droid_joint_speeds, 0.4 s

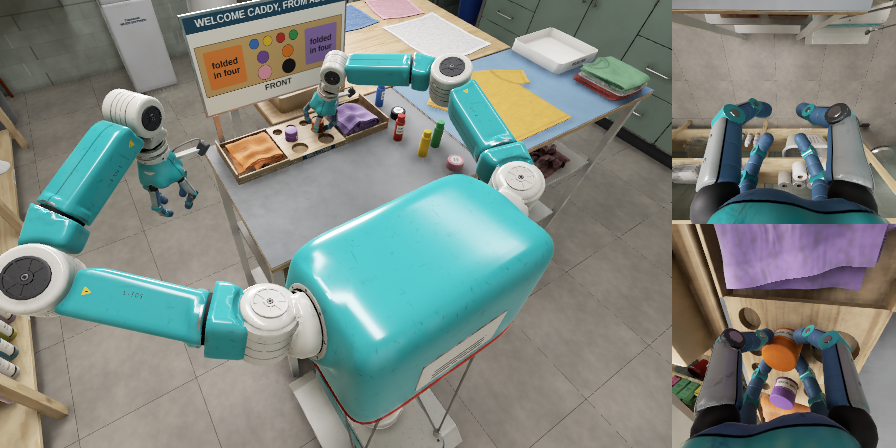R joints 103 41 -91 68 98 -68 -87, 643 -155 40, 30 7 -95, -68 72 -16, 33, tips 0 -24 123, 23 0 123, 0 23 123, -25 0 123. L joints 90 78 -55 107 -70 107 -82, 421 317 158, -1 -1 -100, -72 -70 1, 40, tips 0 27 123, 27 0 123, 0 -27 123, -27 0 123. Torso joints 324. Base. Camera -200 326 747, 52 -35 -78, -53 -85 2

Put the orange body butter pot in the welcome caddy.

[0.03, 0.01, 0.03, -0.01, 0.02, -0.05, -0.02, 0.67, 0.000, -0.026, 0.006, 0.034, 0.000, 0.009, 0.000, 0.029, 0.008, -0.034, 0.000, 0.009, 0.00, 0.00, 0.00, 0.00, 0.00, 0.00, 0.00, 0.68, 0.000, 0.000, 0.000, 0.000, 0.000, 0.000, 0.000, 0.000, 0.000, 0.000, 0.000, 0.000, 0.000, 0.000, 0.000, 0.000]
